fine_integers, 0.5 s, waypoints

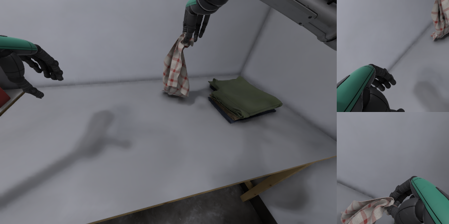R 681 -160 289, 36 -3 -93, 93 -11 36, 0, tips 16 46 121, 22 60 126, 3 60 127, -13 50 122, -27 53 109. L 560 230 207, 17 -5 -98, -95 26 -18, 52, tips 15 -13 125, 21 -80 126, 4 -80 126, -12 -81 122, -28 -83 109. Base. Head -10 24. Camera 229 -16 384, 73 -16 -67, -16 -98 5
68130,-16040,28940,21312,18973,3693,0,1598,4576,12124,2157,5970,12632,344,5968,12666,-1292,5049,12156,-2717,5266,10876,56046,23036,20722,-18398,24017,-2185,5199,1480,-1309,12461,2125,-7970,12576,390,-8047,12554,-1240,-8091,12189,-2770,-8256,10927,0,0,0,-1745,4180

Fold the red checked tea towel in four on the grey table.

65226,-11744,33464,19176,20258,5272,0,2087,7888,10121,1959,3168,11332,507,4349,11843,-1280,5083,12135,-2717,5166,10876,56041,23034,20749,-18395,24012,-2194,5169,1482,-1298,12461,2122,-7986,12577,394,-8051,12550,-1237,-8072,12190,-2755,-8238,10920,-8,5,5,-1742,4180
